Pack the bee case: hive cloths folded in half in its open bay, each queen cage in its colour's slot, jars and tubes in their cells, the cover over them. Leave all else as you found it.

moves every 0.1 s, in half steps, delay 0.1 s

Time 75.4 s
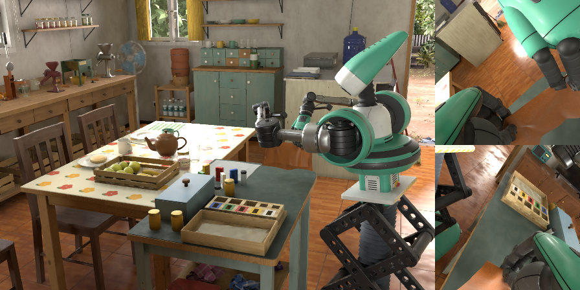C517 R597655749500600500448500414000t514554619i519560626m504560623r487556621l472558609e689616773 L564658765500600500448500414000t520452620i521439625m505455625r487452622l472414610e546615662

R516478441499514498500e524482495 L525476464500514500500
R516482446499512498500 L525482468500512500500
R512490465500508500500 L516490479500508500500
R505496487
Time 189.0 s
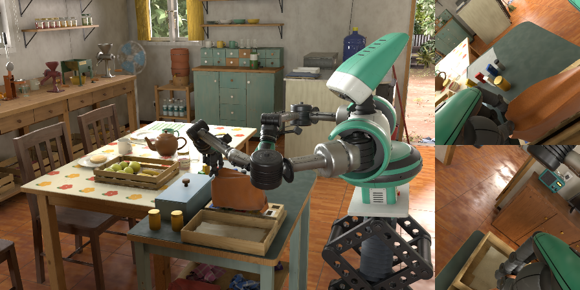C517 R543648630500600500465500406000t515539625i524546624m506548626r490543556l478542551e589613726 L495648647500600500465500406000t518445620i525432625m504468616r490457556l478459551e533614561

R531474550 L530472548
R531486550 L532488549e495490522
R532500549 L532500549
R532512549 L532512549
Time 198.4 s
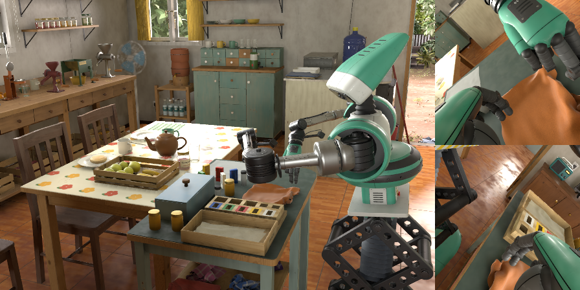C517 R578674693500600500465500406051t515513624i524580625m507580625r490540566l479539559e657616753 L538668689500600500465500406052t515487624i524420625m507420625r490460566l479461560e532620583

R510498535t500507499m500497499 Lt500499500i500501500
R512500543t500502500m500498500 L502498495
R510502544t500505500i500495500m500495500 L504498494m500501500
R510502544t500503500 L505498491
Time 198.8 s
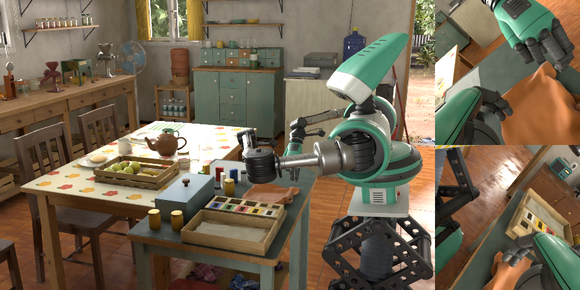C517 R580674700500600500465500406045t515517624i524577625m507577625r490540566l479539559e663614753 L538668688500600500465500406051t515486624i524421625m507420625r490460566l479461560e532620582

R509500542t500504500i500496500m500495500 L506500490t500499500
R508502539t500504500i500496500m500495500 L510500488
R507504537t500506500i500496500m500495500 L514500487
R507504532t500503500i500496500m500495500 L515500486t500495500i500502500m500503499r500500499l500500499
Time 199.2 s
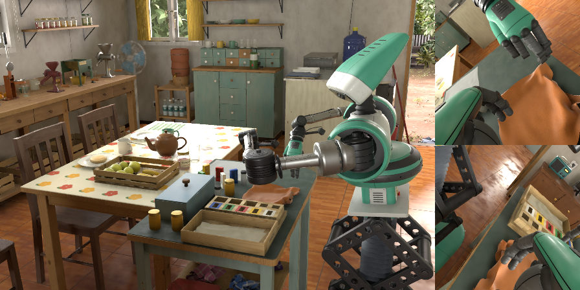C517 R582674709500600500465500406033t515523624i524571625m507570625r490540566l479539559e667612752 L540668686500600500465500406050t515486624i524421625m507421625r490460566l479461560e532620580

R505504529t500505500i500494500m500495500 L516500483t500499500i500500501m500501500r499500500l501500500
R503504525i500496500m500495500 L518500482t500495500i500502500m500502500
R501506520t500506500i500494500m500495500 L520500481t500501500i500501500m500500501r500500501
R499508512t500506500m500495500 L524500482
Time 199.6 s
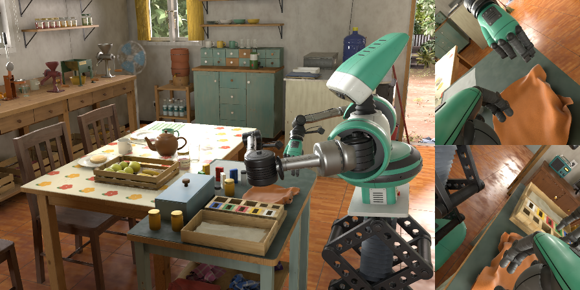C517 R582675714500600500465500406023t515527624i524566625m507564625r490540566l479539559e668611751 L543668682500600500465500406044t515482624i524422625m507423625r490460566l479461560e532620576

R496512506t500506500i500496500m500495500 L533502482t500501500
R495518503i500496500m500495500 L562512486
R494526501t500504500i500496500m500495500 L586524489m500501499e500500500
R493532499t500504500i500496500m500496500 L600532496i500501500
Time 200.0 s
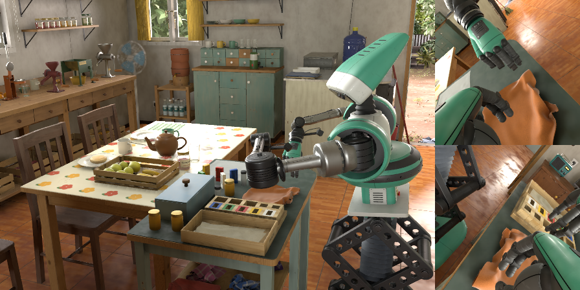C517 R581679715500600500465500406011t515533624i524561625m507558625r490540566l479539559e667612752 L555671679500600500465500406046t515483624i524422625m507423626r490460566l479461560e532620574

R495536498t500504500i500496500m500495500 L598536499i500499500
R496532495t499504500i500496500m500495500 L574536502t500495500i500502500m500502500r500500499l500500499
R496528495t499504500i500496500m500495500 L546532502t500499500i500501500m500500501r499500500l499500500
R496522495t500504500i500495500 L521530503500498500500t500496500i500502500m500502500r500500499
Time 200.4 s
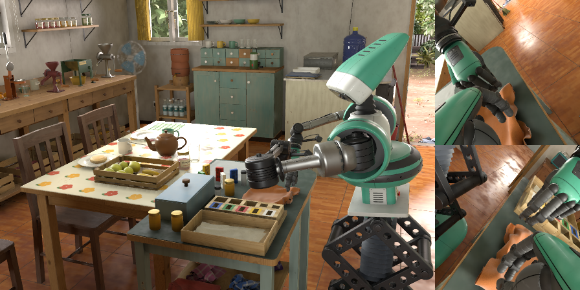C517 R580686714500600500465500406001t515538624i524556625m507552626r490540566l479539559e664615752 L571678680500600500465500406042t515481624i524424625m506424625r490460566l479461559e532623578

R496518495t500504500i500495500 L510528502t500502500m500499500r500500501
R497514495t500503499i500498500m500497499 L501526502l501500500
R499512494t501513495i499494497m499493496r500500498l500501499 L498524501m500499500
Rt503525489i497489495m498488493r500500497l501500497 L498514501
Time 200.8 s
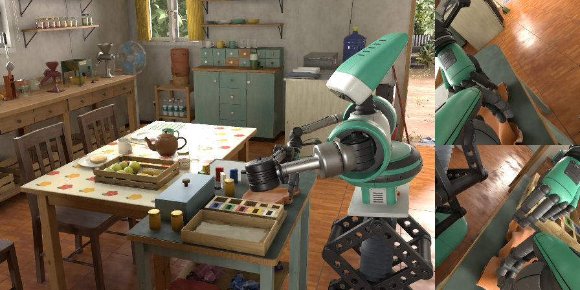C517 R580689713500600500465500406000t515542624i524552625m507550625r490540565l478539559e663616753 L572684680500600500465500406043t515482624i524424625m507424625r490460567l479461560e533626579

Rt503527487i497488494m498487492l501501497
R500500500t502517493i498493497m500492496r500500497 L500500500i500499500r500500499
Rt501505498i499496499m502499500r500500497l501501498
Rt499497501i499500500m501503502l500500498
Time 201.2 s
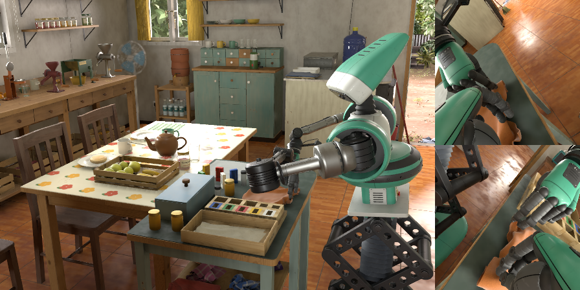C517 R580690713500600500465500406000t516547622i524553625m505546623r490540562l479540556e663616753 L572685680500600500465500406044t515482624i524424625m507424625r490460566l479461560e533627579

Rm500502501r500500497l500500498
Rm500502501r500501498l500500498 L500500500
R499504498l500501499 L500508500
R499510498t499499500m500502501r500501500 L500516500
R498514496t499505497i499495498m500497499r500501501l500500501 L500522500
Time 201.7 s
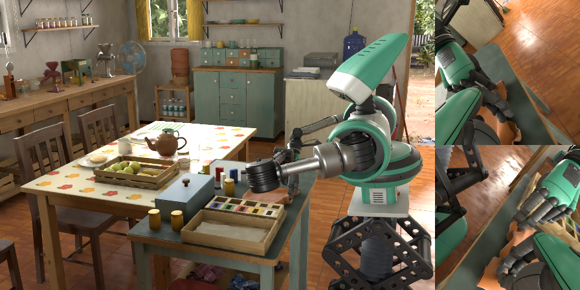C517 R580690713500600500465500406000t516545623i524554626m506548624r490541559l479541553e662617753 L572686680500600500465500406044t515482624i524424625m507424625r490460566l479461560e533628579

R498516496t501518491i497489495m499491495 L500522500
R498516496t503529483i496483492m498486491r499501499l500500499 L498524501
R497516499r499501498e492500502 L499524503
R497514499t504527484i496483492m500488492r500501497l500501498 L501522502
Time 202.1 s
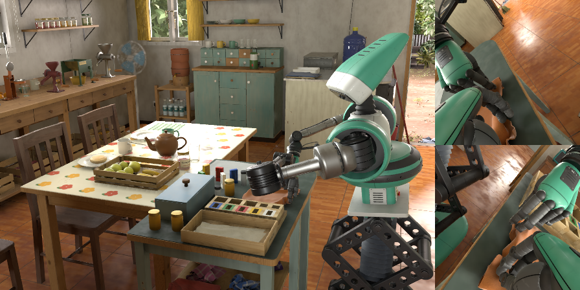C517 R579694712500600500465500406000t516548621i523553625m505544623r490542559l478541554e661618753 L571691680500600500465500406044t515482624i524424625m507424625r490460566l479461560e534630579

R496512497t503527485l500501498 L500518500
Rr500501498 L500512500
Rm499489493
L500500500
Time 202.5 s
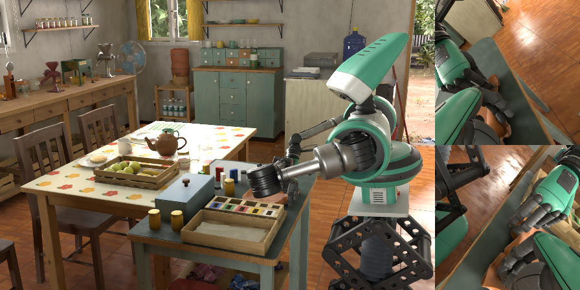C517 R579696712500600500465500406000t516549621i523553625m505544622r490543557l478542551e660618753 L571694680500600500465500406044t515482624i524424625m507424625r490460566l479461560e534631580

hold
Lt500497500i500502500m500503500
Lt500495500i500505500m500505500
hold
Lt500496500i500505500m500505500
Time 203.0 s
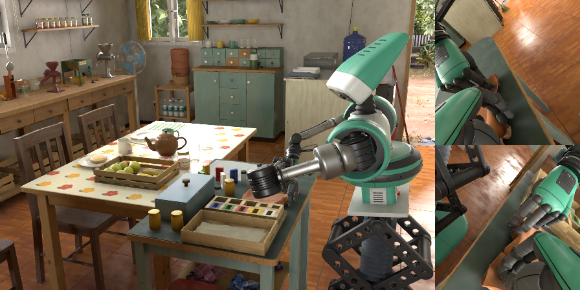C517 R579696712500600500465500406000t516549622i523553625m505544622r490543556l478542551e660618753 L571694680500600500465500406036t515479624i524427625m506428625r490460566l479461560e534631580

Lt500496500i500504500m500505500
Li500504500m500505500
Lt500496500i500504500m500505500
Lt500496500i500504500m500505500
